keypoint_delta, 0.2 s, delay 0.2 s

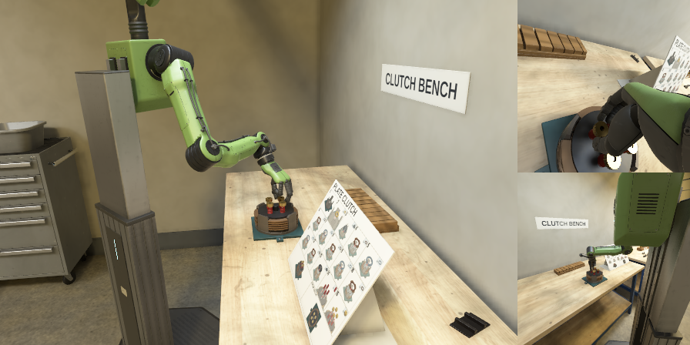R 57 534 1292, -3 100 4, 70 5 -71, 31, tips 15 25 124, 24 68 125, 6 74 126, -10 41 65. Base. Camera 646, -2 32 95, 100 5 0

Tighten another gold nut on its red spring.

R499500502496501484505499509t500500500i500500500m500494499r500499501 B500500500
